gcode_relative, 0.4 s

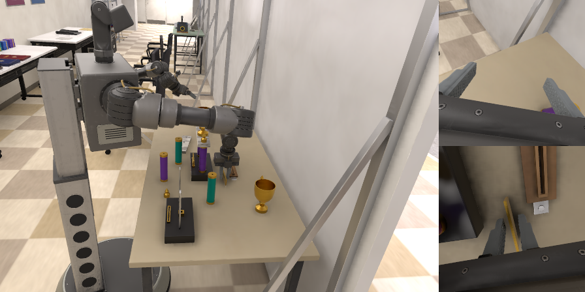R 523 -118 26, 2 9 -100, 96 -28 0, 22. L 570 530 221, 72 39 -57, 47 -88 0, 110. Base. Camera -73 -1170 786, 42 79 -45, 90 -43 7

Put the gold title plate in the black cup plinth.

T1 G91 G1 X-0.3 Y0.1 Z-0.3 A-0.3 B-0.4 C0.0 S17.0
